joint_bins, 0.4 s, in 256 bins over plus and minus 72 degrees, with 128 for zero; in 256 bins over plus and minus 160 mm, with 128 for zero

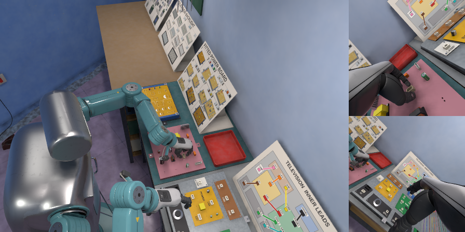R joints 137 65 -73 130 98 -102 65, 404 -252 1120, 0 0 -100, 100 0 0, 96, tips 15 -12 123, 21 106 124, 4 106 125. L joints 95 24 -85 107 43 -90 84, 569 52 881, 6 0 -100, -100 -5 -6, 9, tips 15 -30 124, 15 -64 126, 6 -43 74. Torso joints 195. Base. Camera 318 -536 1916, 20 61 -76, 96 -28 3

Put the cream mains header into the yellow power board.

128 128 128 128 128 128 128 255 128 128 128 128 128 128 128 128 128 128 128 128 128 128 128 128 2 128 125 128 129 135 128 128 128 128 128 128 128 128
